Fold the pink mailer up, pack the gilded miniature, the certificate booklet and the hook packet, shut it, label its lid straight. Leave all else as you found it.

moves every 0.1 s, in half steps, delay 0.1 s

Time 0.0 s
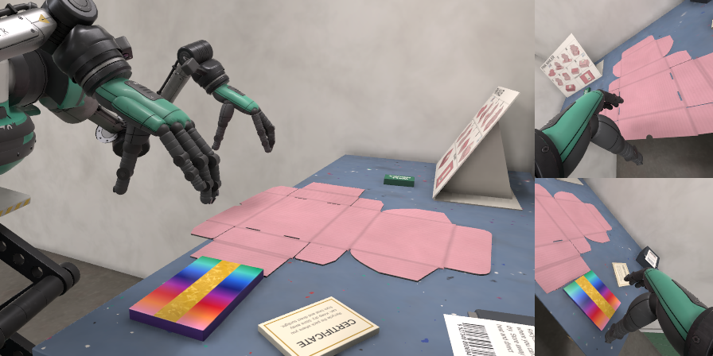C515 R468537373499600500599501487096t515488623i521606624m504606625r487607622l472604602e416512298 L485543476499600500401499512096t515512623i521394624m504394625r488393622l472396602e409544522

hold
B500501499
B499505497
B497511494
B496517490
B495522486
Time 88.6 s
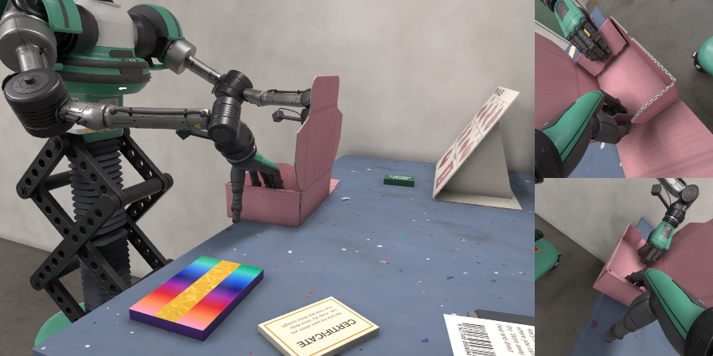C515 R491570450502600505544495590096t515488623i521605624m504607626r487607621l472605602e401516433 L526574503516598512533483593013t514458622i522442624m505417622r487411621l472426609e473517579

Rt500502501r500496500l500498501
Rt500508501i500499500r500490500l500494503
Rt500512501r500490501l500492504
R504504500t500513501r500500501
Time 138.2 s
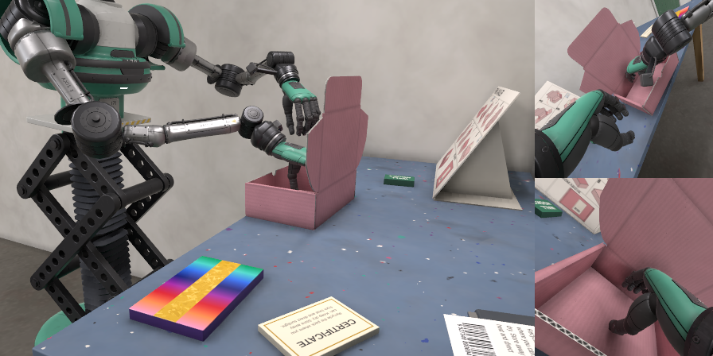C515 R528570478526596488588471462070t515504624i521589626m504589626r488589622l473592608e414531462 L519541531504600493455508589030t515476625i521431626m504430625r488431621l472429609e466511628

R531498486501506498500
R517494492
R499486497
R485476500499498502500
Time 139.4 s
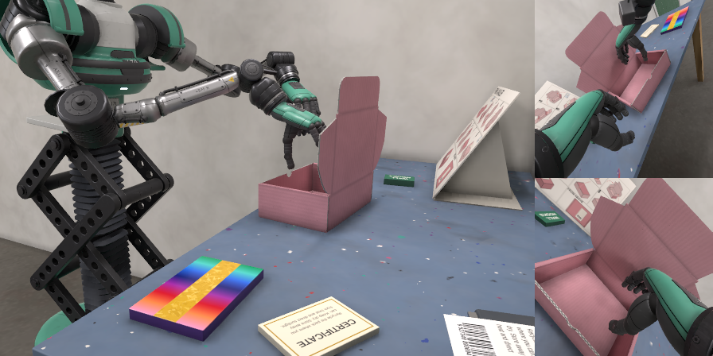C515 R522548467512599496596487477070t515504624i521589626m504590626r488589622l473592608e413523449 L519541531504600493455508589030t515476625i521431626m504430625r488431621l472429609e466511628

R491484491502494505500
R496494498
hold
hold
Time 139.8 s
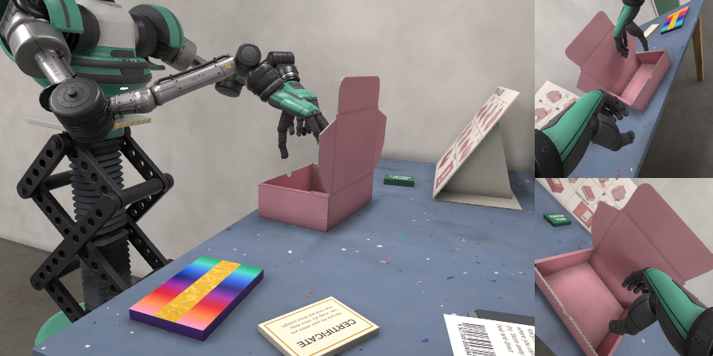C515 R519544465508600498598491482070t515504624i521589626m504590626r488589622l473592608e413521446 L519541531504600493455508589030t515476625i521431626m504430625r488431621l472429609e466511628

hold
hold
L497498501
L495496502
L496496503
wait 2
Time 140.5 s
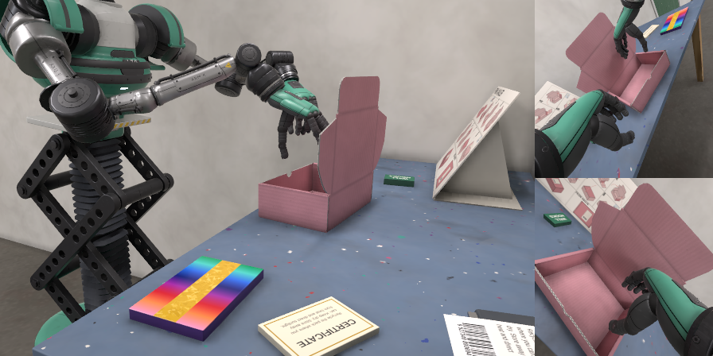C515 R519544465508600498598492482070t515504624i521589626m504590626r488589622l473592608e413521446 L518541531504600493455508589030t515476625i521431626m504430625r488431621l472429609e466511628

hold
Rt500498500i500504499
Rt500488499i500515496m500508498r500504499l500501500
Rt499474494i500525491m500520494r500514497l499508496
Rt499466487i500533485m500531489r500528491l498520489
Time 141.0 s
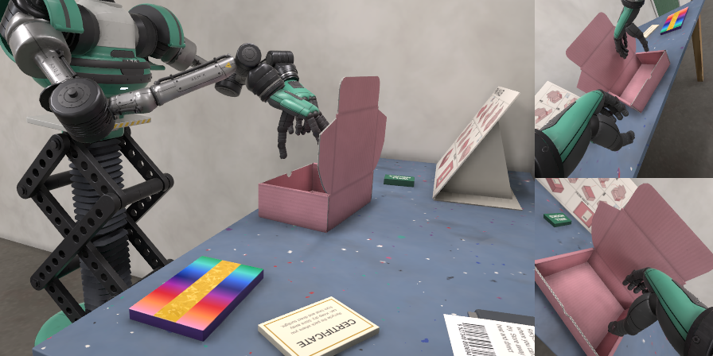C515 R519544465508600498598492482082t515498624i521597624m504593625r488591621l473592608e413521446 L518541531504600493455508589030t515476625i521431626m504430625r488431621l472429609e466511628

Rt500471484m500530487r500531488l497528481
Rt499484488i500517489r500527486l497526479
Rt500493493m500512492l499515486
Rt501498497r500508494
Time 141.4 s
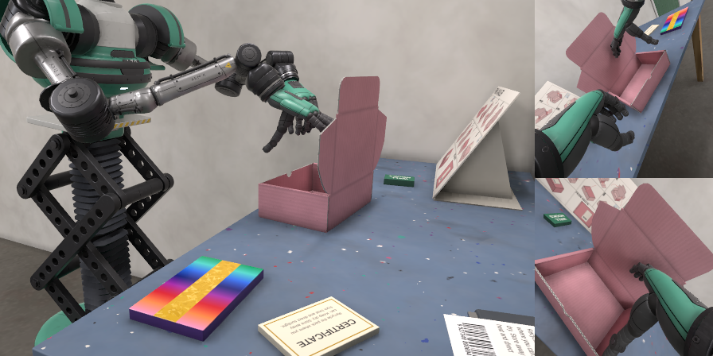C515 R519544465508600498598492482096t514465609i521627609m504626612r488626608l470619590e413521446 L518541531504600493455508589030t515476625i521431626m504430625r488431621l472429609e466511628

Rt501500499i500501500m500501499r500501500l500502498
R490500498t500505504i500495504m500495504r500496504l501496505
R473500496500502500500t500505505
R444500492i500495504m500495504r500495504l501496504
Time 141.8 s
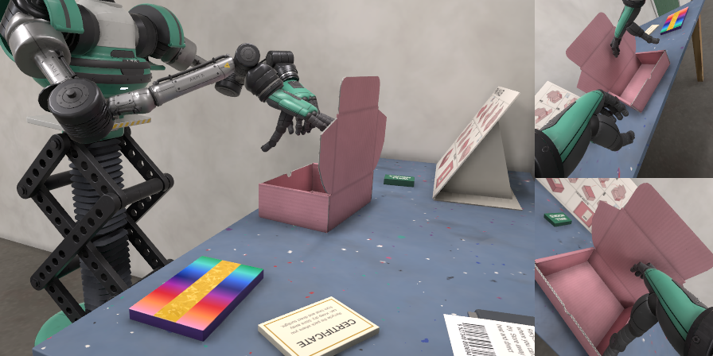C515 R518544465508600498598492481096t515467609i521627609m504627611r488628607l471621589e412521446 L518541531504600493455508589030t515476625i521431626m504430625r488431621l472429609e466511628

R416500487502504501500t500503503i500496504m500496504r500495504
R404500475t500503502i500497503
R405500462503504504500i500497503
R425500438503506504500t500501500i500498501m500499500
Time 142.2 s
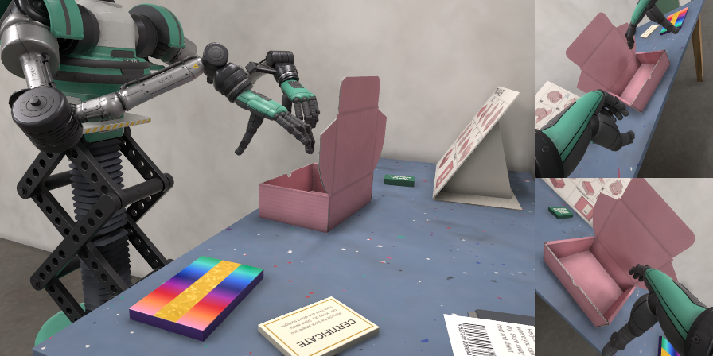C515 R501544461508600498597491479096t515471613i521622613m504622616r488622612l471618591e400524439 L518541531504600493455508589030t515476625i521431626m504430625r488431621l472429609e466511628

R448500414503508504500t500508504i500494503m500496501
R465500395503508504500t500500499i500498501m500499500e445472461
R473500388503508504500t500505503i500496502m500498501
R476498385503506504500t500497498i500503499m500502500
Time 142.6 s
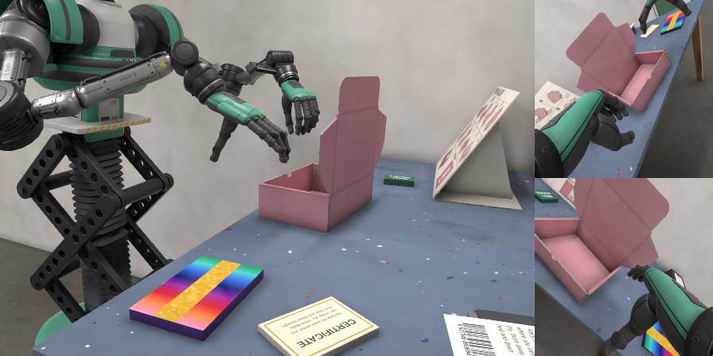C515 R491544446506600500596494474096t515476616i521618616m504620616r488622612l471618591e385522431 L518541531504600493455508589030t515476625i521431626m504430625r488431621l472429609e466511628

R477500383503506504500
R477500383501508503500
R477500383501508503500
R477498383502508501500
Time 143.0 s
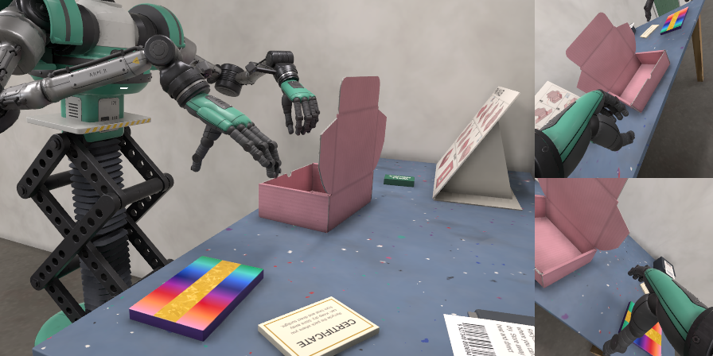C515 R485544418504600501595497469096t515475615i521621615m504621616r488622612l471618591e378516425 L518541531504600493455508589030t515476625i521431626m504430625r488431621l472429609e466511628

R477498383502508501500
R476500387501508503500t500498499
R477502388501508503500
R481514403502508501500
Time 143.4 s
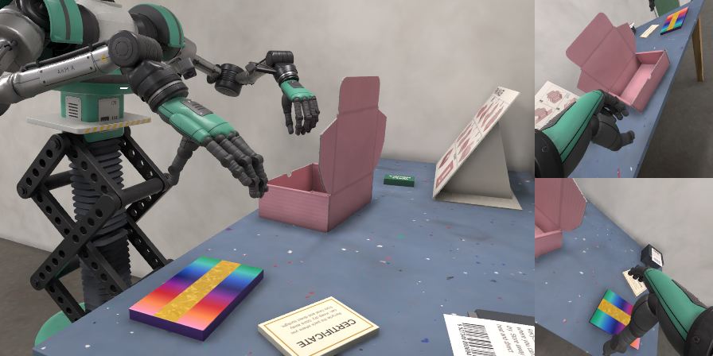C515 R480544393502600503593499463096t515474615i521621615m504621616r488622612l471618591e376512423 L518541531504600493455508589030t515476625i521431626m504430625r488431621l472429609e466511628

R485532424502506501500
R491552454
R495568478
R499566493
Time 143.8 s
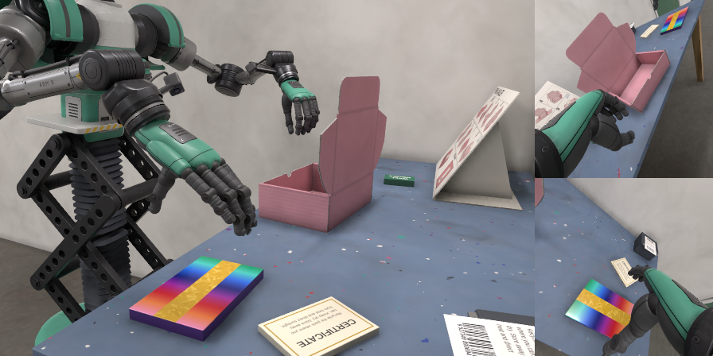C515 R477552379502600505592500460096t515474614i521621615m504621616r488622612l471618591e379511423 L518541531504600493455508589030t515476625i521431626m504430625r488431621l472429609e466511628

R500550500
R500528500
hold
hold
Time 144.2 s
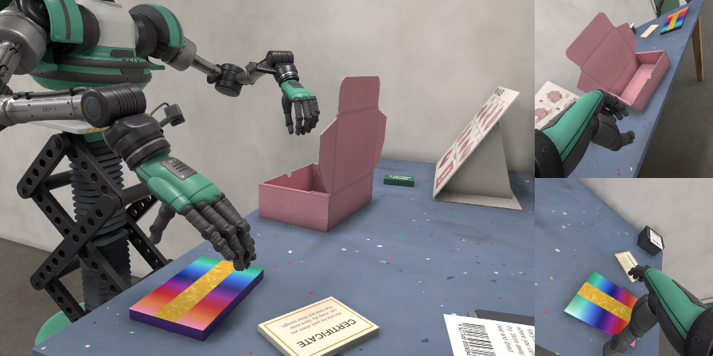C515 R477562379502600504592500460096t515474614i521621615m504621616r488622612l471618591e380515425 L518541531504600493455508589030t515476625i521431626m504430625r488431621l472429609e466511628

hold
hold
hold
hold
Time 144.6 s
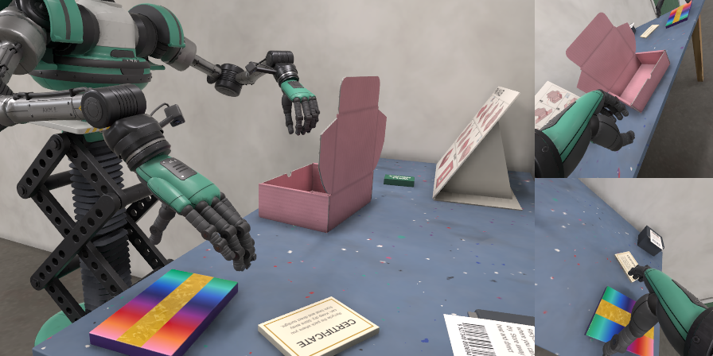C515 R477562379502600504592500460096t515474614i521621615m504621616r488622612l471618591e380515425 L518541531504600493455508589030t515476625i521431626m504430625r488431621l472429609e466511628

R494502493
R490504484500498500500
R486504478
R485504480500498500500
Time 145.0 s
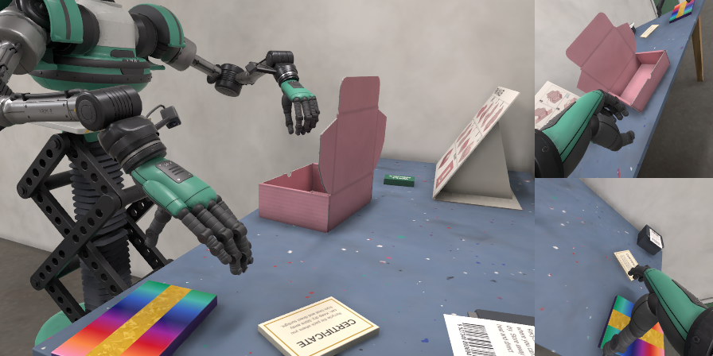C515 R476562377502600504592500461096t515474614i521621615m504621616r488622612l471618591e379514425 L518541531504600493455508589030t515476625i521431626m504430625r488431621l472429609e466511628

R492502489
R497502496
hold
hold
R494500493
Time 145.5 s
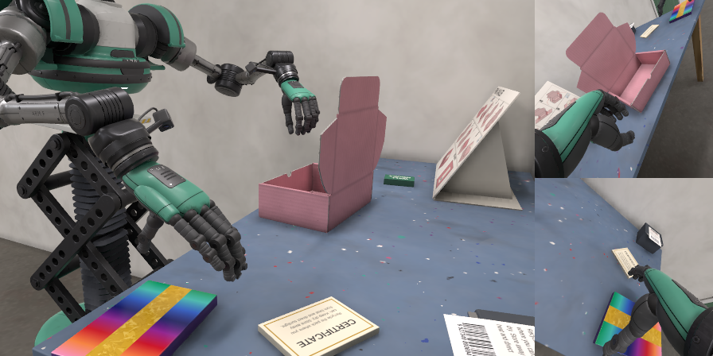C515 R474563374502600504592500462096t515474614i521621615m504621616r488622612l471618591e379514425 L518541531504600493455508589030t515476625i521431626m504430625r488431621l472429609e466511628

R490504484500498500500
R480506473
R473510463500498500500
R467512453500498500500
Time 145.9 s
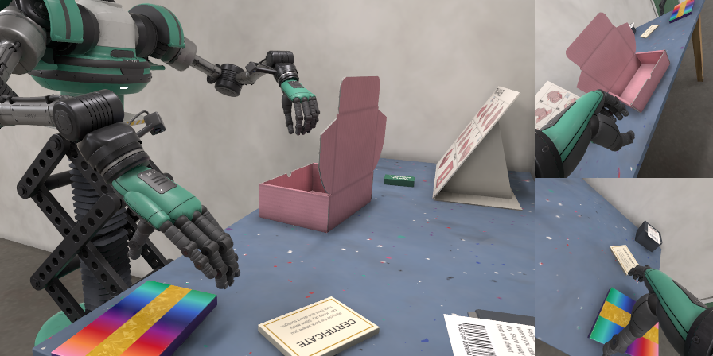C515 R471564370502600504593500463096t515474614i521621615m504621616r488622612l471618591e379514424 L518541531504600493455508589030t515476625i521431626m504430625r488431621l472429609e466511628

R467512453500496500500
R468516459
R472518465500498500500
R482522476
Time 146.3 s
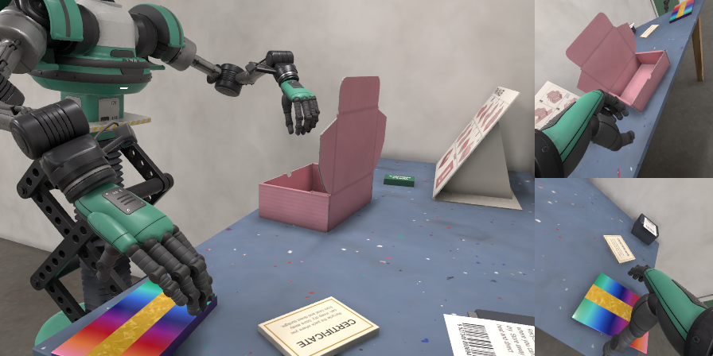C515 R465567362501600505594500465096t515474614i521621615m504621616r488622612l471618591e381512424 L518541531504600493455508589030t515476625i521431626m504430625r488431621l472429609e466511628

R491524487
R496526494
R499526497
R500520500
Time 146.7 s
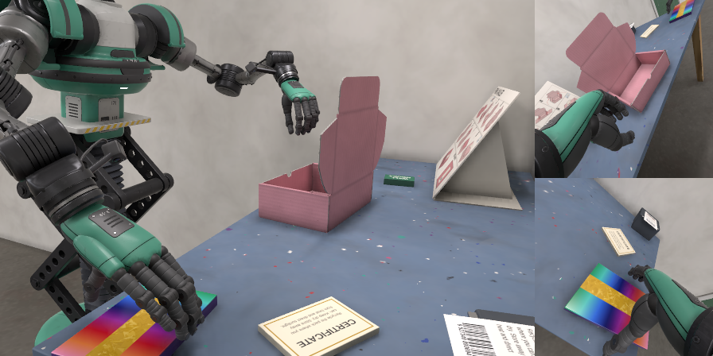C515 R462573358501600505594500465096t515474614i521621615m504621616r488622612l471618591e384512424 L518541531504600493455508589030t515476625i521431626m504430625r488431621l472429609e466511628

R500512500
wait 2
R500500500
hold
Rt500502502i500496503m500496502r500497502l500499501
Rt500508505i500490506m500491506r500492506l501494506
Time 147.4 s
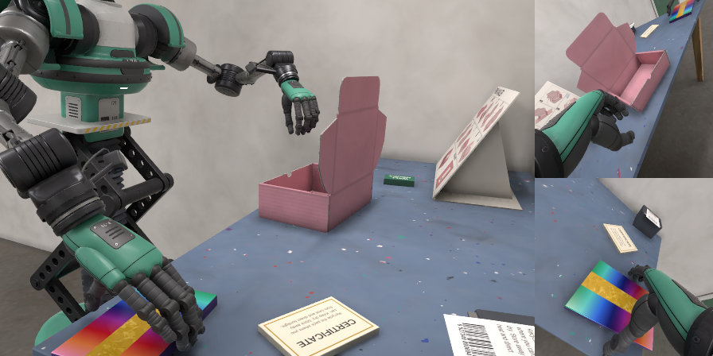C515 R463575358501600505594500465096t515474614i521621615m504621616r488622612l471618591e386513425 L518541531504600493455508589030t515476625i521431626m504430625r488431621l472429609e466511628

Rt500512508i500486509m500487508r500488508l501491508
Rt500510506i500487507m500488507r500488507l500490508
Ri500488505m500487504r500487504l500490507
R497500501500498500500t500504501i500500499m500495501r500495502l500492505
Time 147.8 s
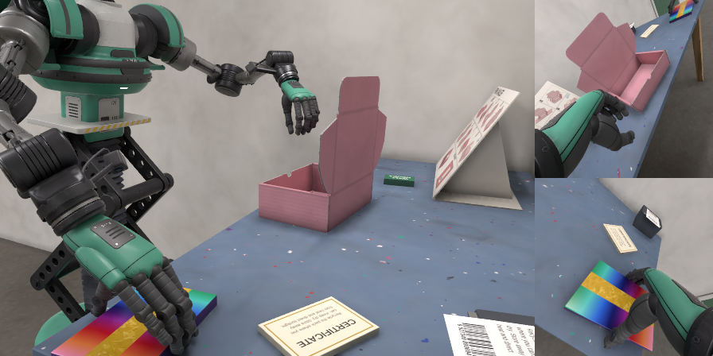C515 R463575358502600505594500465096t515483621i521610622m504610624r488611620l472610598e386513425 L518541531504600493455508589030t515476625i521431626m504430625r488431621l472429609e466511628

Rt500510503i500497501m500500499r499500500
Rt500524506i500494502m501500500r500498501
Rt500533506i500485505m500495501r500496501
Rt500533505i500482505m500491502r500497501
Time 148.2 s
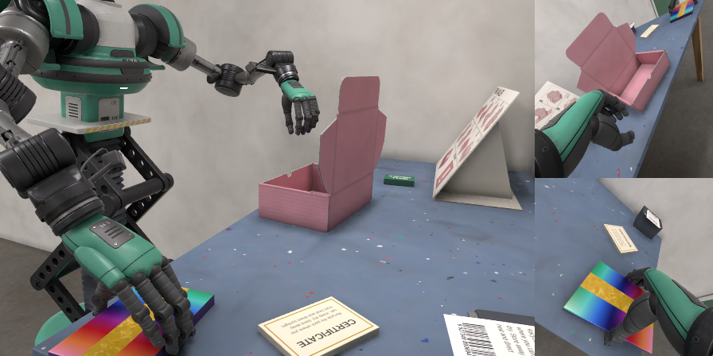C515 R462575358502600505594500466096t515486622i521609623m504608624r487608621l472602603e385513425 L518541531504600493455508589030t515476625i521431626m504430625r488431621l472429609e466511628

L500500500
hold
Rr501496501
Rt499531505r501495501
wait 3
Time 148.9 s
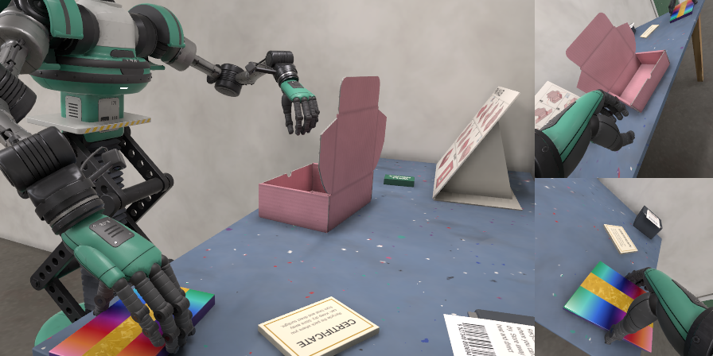C515 R462575358501600505594500466096t515486623i521608623m504608625r488608621l472602603e386513425 L518541531504600493455508589030t515476625i521431626m504430625r488431621l472429609e466511628

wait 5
R500498500
R500492500
R501482498
R503468499
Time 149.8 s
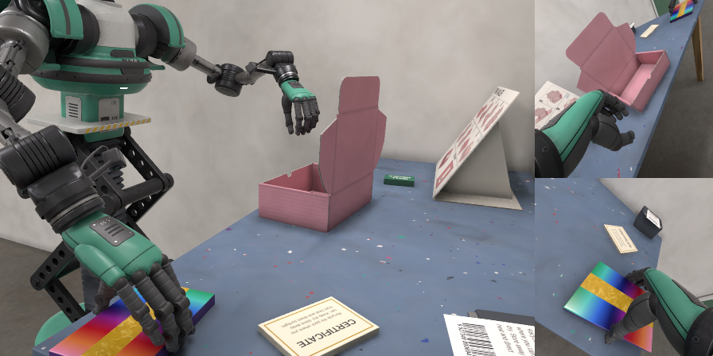C515 R462575358501600505594501466096t515487623i521608623m504608625r488608621l472602603e385513425 L518541531504600493455508589030t515476625i521431626m504430625r488431621l472429609e466511628

R502452501
R499440502
R497426501
R499416502e477474483
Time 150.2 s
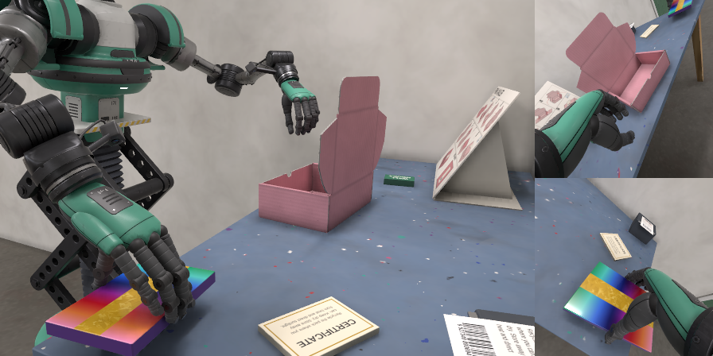C515 R463564358501600504594500466096t515487623i521608623m504608625r488608621l472602603e382511423 L518541531504600493455508589030t515476625i521431626m504430625r488431621l472429609e466511628

R499414502t501526501i500485503m500490501r500495501l500499501e482470483
R499420502t501480497i500508498m500501500r499498500l500498501
R500444500l500499501
R500476500m500504499
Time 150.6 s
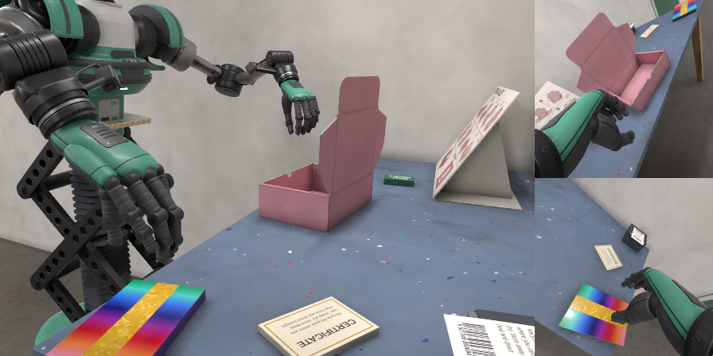C515 R463548358502600504594500466060t515518628i521590628m504597626r488602622l472601604e378505420 L518541531504600493455508589030t515476625i521431626m504430625r488431621l472429609e466511628

hold
hold
R500500500
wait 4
R500504500t500497499i500503500m500503500r500503500l500502499
R497508501500498500500t500491497i500508497m500509499r500508498l500506496
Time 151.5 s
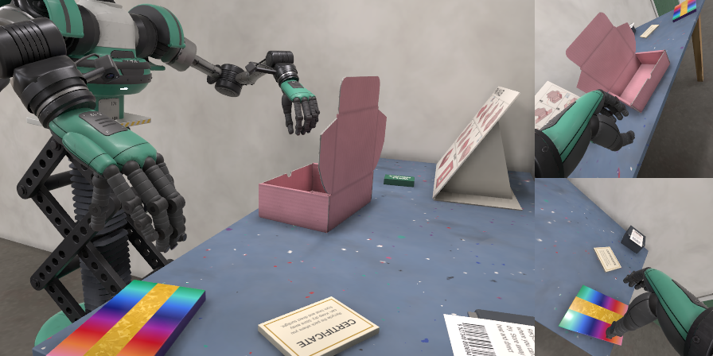C515 R463545358502600505594500466092t515493625i521601625m504601625r487602622l472601604e378504420 L518541531504600493455508589030t515476625i521431626m504430625r488431621l472429609e466511628

R497516501500496500500t500486494i500513494m500514495r500513495l500508495
R496522500498496499500t500484492i500515492m500514493r500513493l500511492
R496528500499496497500t499487492i500513492m500513492r500509494l499514489
R496530500501494498500t498492495r500508495
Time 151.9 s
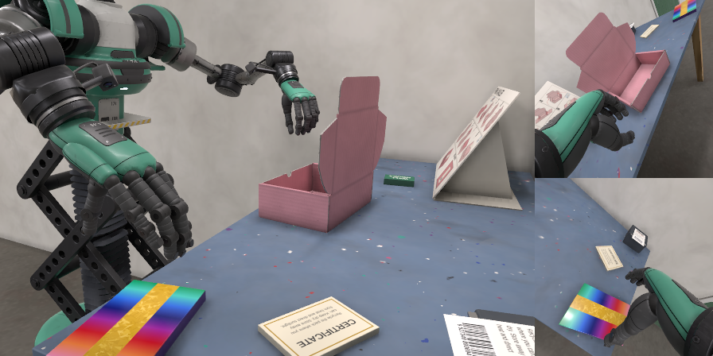C515 R462548359502600504595500468096t515481620i521613620m504613621r487614617l473608600e378506420 L518541531504600493455508589030t515476625i521431626m504430625r488431621l472429609e466511628

R497532501500494500500t499496497
R497530501500496500500t501499499
R496530500501496498500
R496530498499494497500
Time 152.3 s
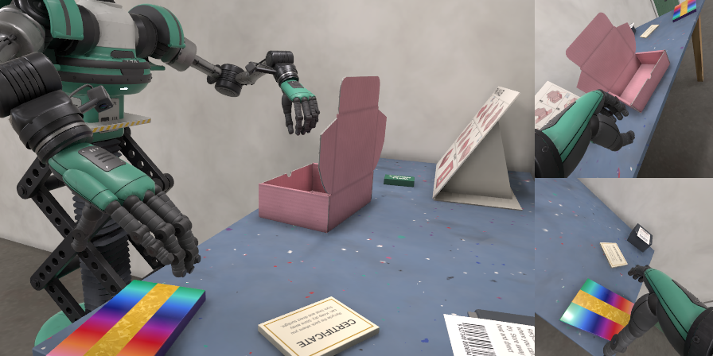C515 R462555359502600505596499471096t514473614i521621615m503621616r487621613l472618591e379508421 L518541531504600493455508589030t515476625i521431626m504430625r488431621l472429609e466511628

R496530500498494499500
R497526501500496500500
R497520501500498500500
R498512499
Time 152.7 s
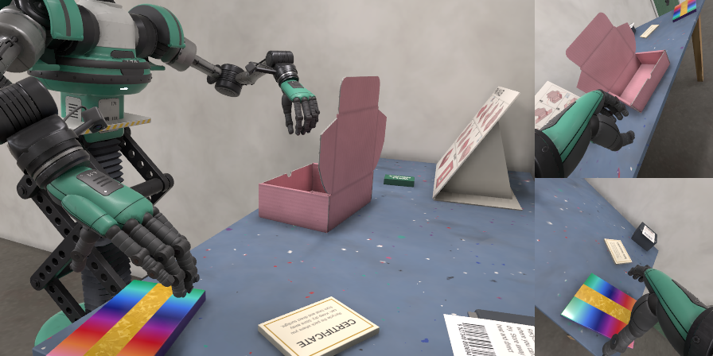C515 R461561359503600504597498475096t515473614i521621615m503622616r487621613l472618591e380509422 L518541531504600493455508589030t515476625i521431626m504430625r488431621l472429609e466511628

R498506499500498500500
hold
hold
hold
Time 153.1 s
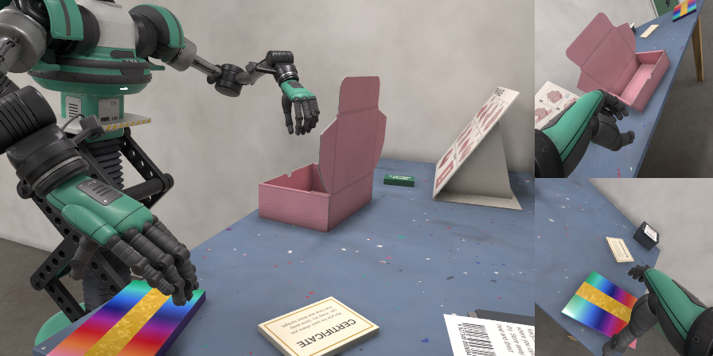C515 R461563358503600505597498476096t515473614i521621615m503622616r487621613l472618591e381510422 L518541531504600493455508589030t515476625i521431626m504430625r488431621l472429609e466511628

hold
hold
R501498503
hold
R500498500
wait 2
R500506500
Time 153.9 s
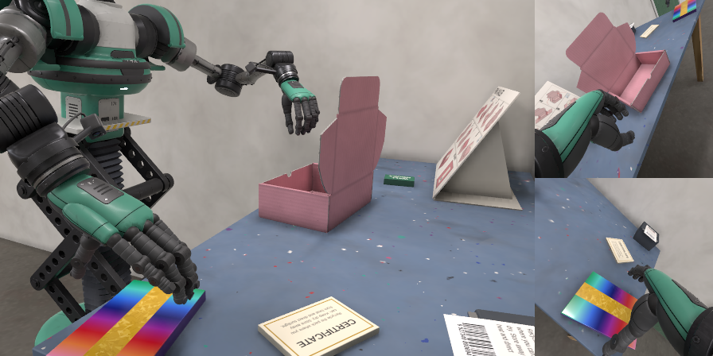C515 R461563359503600505597498476096t515473614i521621615m503622616r487621613l472618591e381510422 L518541531504600493455508589030t515476625i521431626m504430625r488431621l472429609e466511628

R500514500
R500524500
R503532499
R501534498
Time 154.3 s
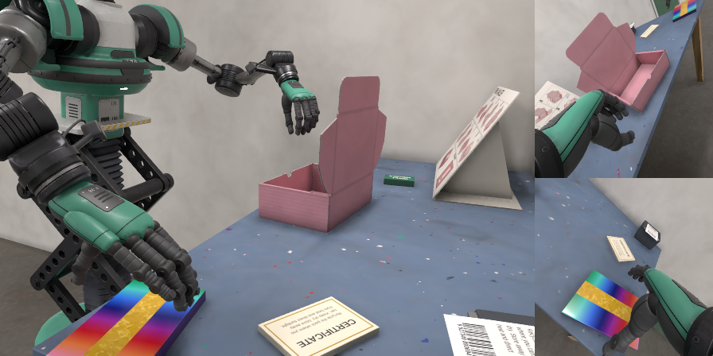C515 R461565359503600505597498476096t515473614i521621615m503622616r487621613l472618591e382511423 L518541531504600493455508589030t515476625i521431626m504430625r488431621l472429609e466511628

R500532500
R500528500
R500524500
R500518500
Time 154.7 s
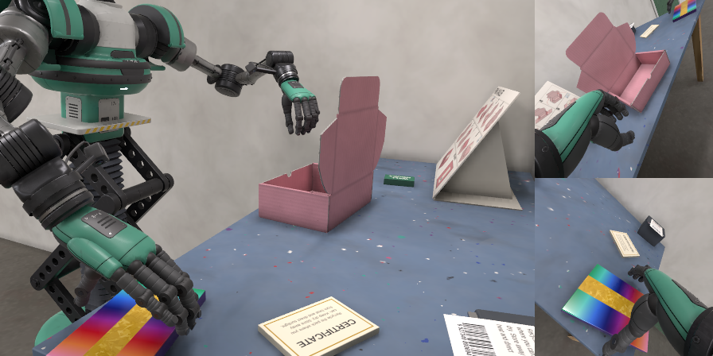C515 R461572359503600505597498476096t515473614i521621615m504622616r487621613l472618591e385512424 L518541531504600493455508589030t515476625i521431626m504430625r488431621l472429609e466511628

R500512500
hold
hold
hold
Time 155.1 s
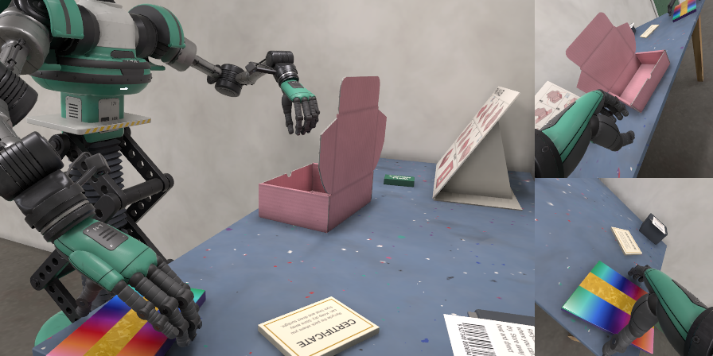C515 R461576358503600505597498476096t515473614i521621615m504622616r487621613l472618591e386512425 L518541531504600493455508589030t515476625i521431626m504430625r488431621l472429609e466511628

Rt500504503i500494504m500494504r500494504l500494505
Rt500511507i500488508m500488508r500488507l500489509
Rt500512507i500487508m500487508r500488508l500489509
Ri500487507m500487506r500488506l500490507
Rt500503501i500493503m500494502r500490503l501492505
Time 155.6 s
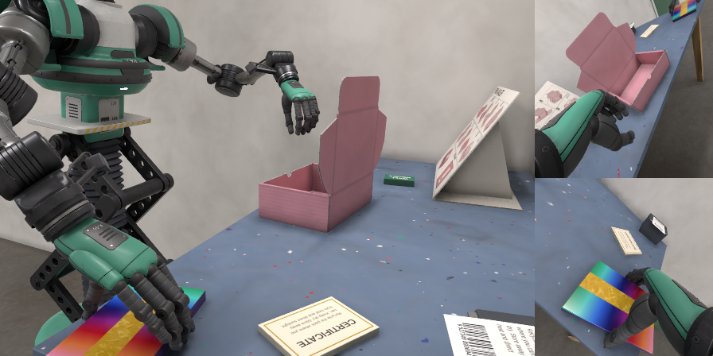C515 R461576358503600505597498476096t515482620i521610622m504610624r487610620l472608600e386512425 L518541531504600493455508589030t515476625i521431626m504430625r488431621l472429609e466511628

Rt500492494i500499500m500495501r500495501l500495503
Rt500511504i500495502m500499500r500499500
Rt500528507i500491503m500496501r500499500
Rt500537508i500485504m500494501r500495501
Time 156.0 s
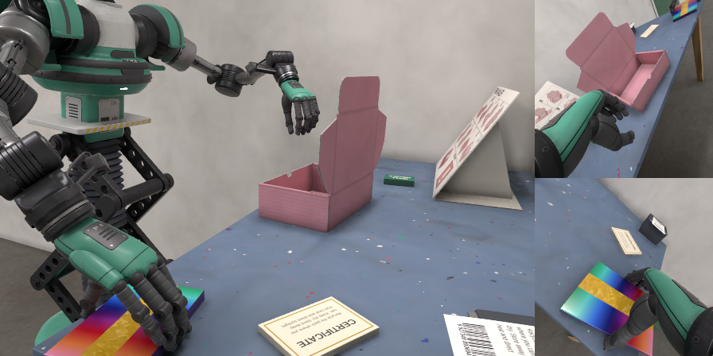C515 R461576358503600505597498476096t515481620i521607624m504605625r487605621l472602604e386512425 L518541531504600493455508589030t515476625i521431626m504430625r488431621l472429609e466511628

Rt501533506i499483504m500493501
Rm501491501r501492502
Rt501530505
hold
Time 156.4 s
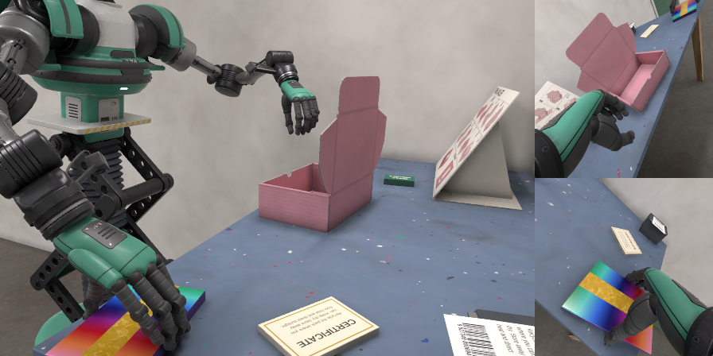C515 R461575358503600505597499476096t515484622i521607624m504605625r487605621l472602604e386512425 L518541531504600493455508589030t515476625i521431626m504430625r488431621l472429609e466511628

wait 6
Rt500530505i500483504m500492501
hold
hold
hold
hold
Rt500528505r500493502
hold
hold
hold
R502502501
R502498501
R501494503
R503490504
R507486510
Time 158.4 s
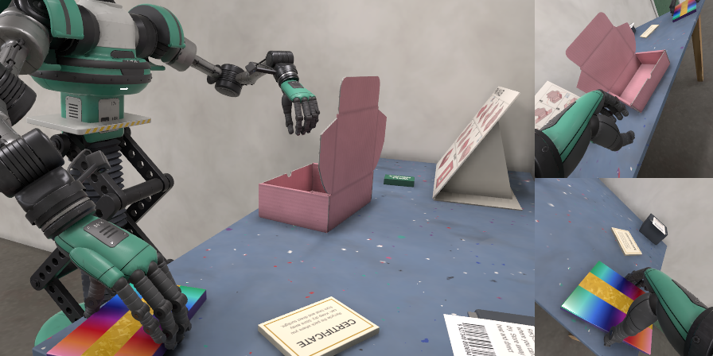C515 R461575359503600505597499476096t516484622i521606624m504605625r487605622l472602604e386512424 L518541531504600493455508589030t515476625i521431626m504430625r488431621l472429609e466511628

R509486519
R513488528t500527505i499482504r500494501
R517490534
R519490535
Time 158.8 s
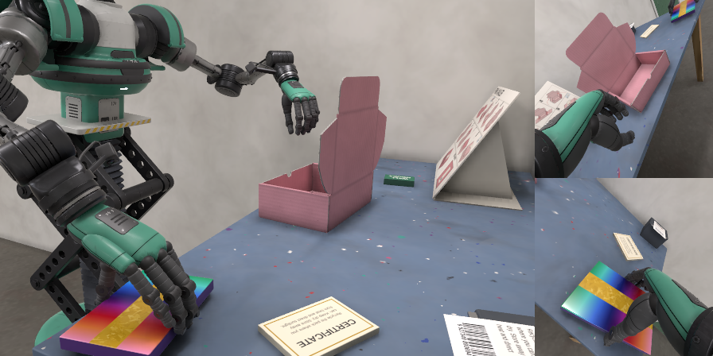C515 R463573363503600504597498476096t516484622i521606624m504605625r487605622l472602604e382514425 L518541531504600493455508589030t515476625i521431626m504430625r488431621l472429609e466511628

R516492532t498526505m500492501
R512494526
R508496517
R503496508
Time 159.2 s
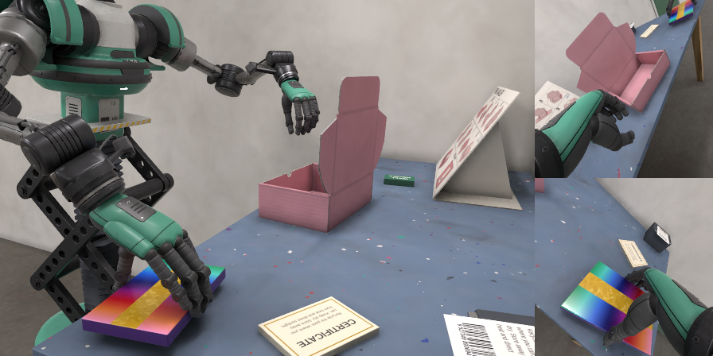C515 R467571369503600504597498476096t516484622i521606624m503605625r487604622l472602604e379516425 L518541531504600493455508589030t515476625i521431626m504430625r488431621l472429609e466511628

hold
R499498502t497526505i500482504r501493501
hold
R501496503 L502498501
R503490508 L515498505500496500500
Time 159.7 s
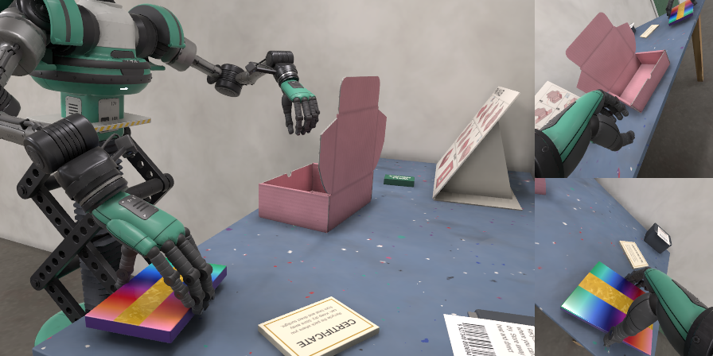C515 R467571370503600505597498476096t516484621i521606624m503605625r487604622l472602604e378516425 L518541531504600493455508589030t515476625i521431626m504430625r488431621l472429609e466511628

R508484517 L529498509500492500500
R512472530t497525505m501492501 L542498515498490499500
R517460543e475490493 L546498515498490499500
R519452553 L534498512498492499500
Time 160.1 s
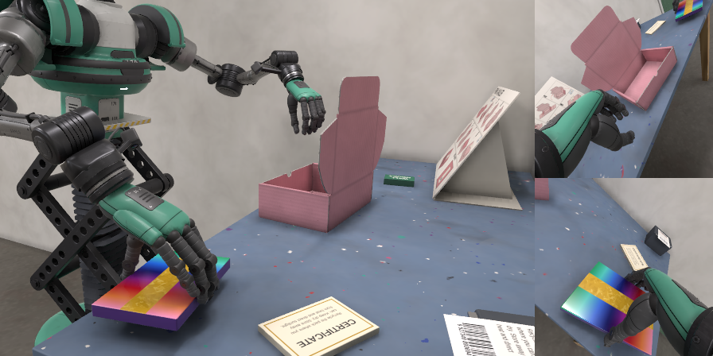C515 R468568373503600505597498476096t515483621i521606624m503605626r487604621l472602604e376516425 L524541533504600493451508587030t515476625i521431626m504430625r488431621l472429609e467511627

R522452557 L517498506
R522450557 L507498503500498500500
R522450557
R524452558 L500500500
